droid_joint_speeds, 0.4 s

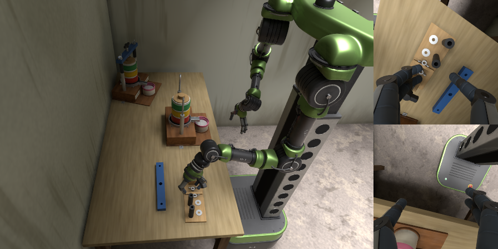R joints -70 -53 126 -26 -103 -41, 121 -250 75, 0 0 -100, -38 93 0, 115, tips 0 -67 145, 12 65 147, -12 65 147. L joints -2 -8 113 -17 -69 -153, 471 237 142, 0 -1 -100, 91 41 0, 52, tips 0 35 146, 12 -34 147, -12 -34 147. Torso joints 649. Base. Camera 612 874 1135, -11 -73 -68, -99 10 6

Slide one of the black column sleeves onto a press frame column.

[0.00, 0.00, 0.00, 0.00, 0.00, 0.00, 0.09, 0.000, 0.000, 0.000, 0.000, 0.000, 0.000, 0.000, 0.000, 0.000, 0.01, 0.01, -0.01, 0.01, 0.00, -0.01, 0.58, 0.000, 0.000, 0.000, 0.000, 0.000, 0.000, 0.000, 0.000, 0.000, 0.000, 0.000, 0.000, 0.000]
